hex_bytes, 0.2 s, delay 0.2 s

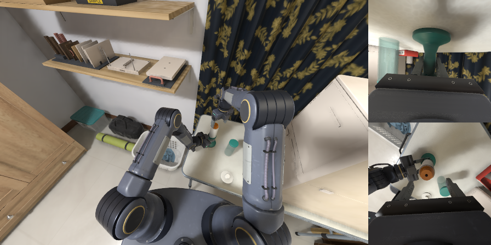R 217 591 488, 0 100 0, 91 0 40, 84. L 206 780 501, 78 45 44, -50 0 87, 31. Base. Camera 842, 0 77 64, 100 0 0

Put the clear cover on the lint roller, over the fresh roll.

63486C90C7FC8034B53C47FF7FD804800800800FFF800800800
